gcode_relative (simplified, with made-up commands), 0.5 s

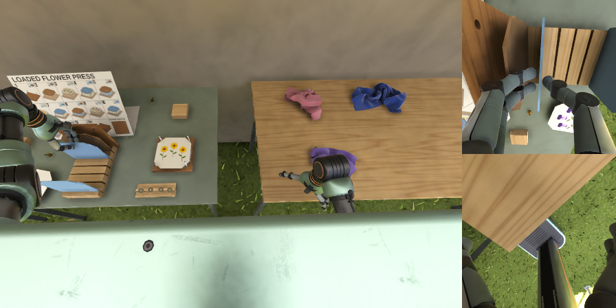R 300 -284 95, 0 -1 -100, -67 -74 1, 126, tips 0 -98 130, 12 96 133, -12 96 132. L 502 617 163, 0 0 -100, -100 2 0, 8, tips 0 14 145, 12 -12 147, -12 -11 146. Base. Camera 115 -1 803, 45 -2 -89, -3 -100 0

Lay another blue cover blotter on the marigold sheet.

T2 G91 G1 X0.0 Y0.0 Z0.0 A0.0 B0.0 C0.0 S0.0
T2 M100 (thumb) 0.0 -10.4 -3.9
T2 M100 (index) 0.0 8.6 -2.8
T2 M100 (middle) 0.0 8.5 -2.8
